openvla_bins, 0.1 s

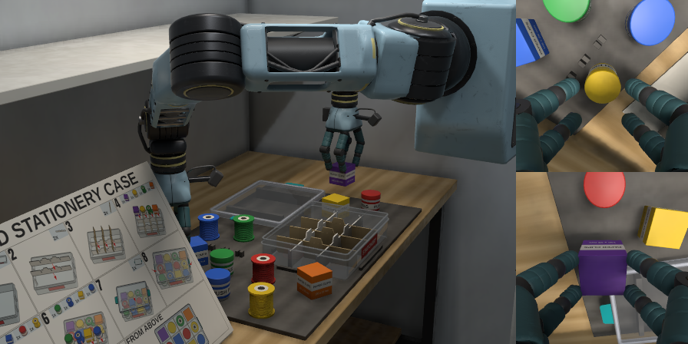R 195 -22 1641, 1 95 30, -60 24 -76, 39, tips 19 -27 131, 19 29 131, -19 29 131, -19 -27 131. L -148 123 1234, 1 95 30, 21 29 -93, 39, tips 19 28 131, 19 -27 131, -19 -28 131, -19 27 131. Base. Camera 580, -1 -95 -30

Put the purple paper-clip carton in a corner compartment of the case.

120 130 112 128 126 127 56 128 128 128 128 128 128 128 128 128 128 128 128 128 128 128 128 128 128 89 128 128 128 128 128 128 128 128 128 128 128 128 128 128 128
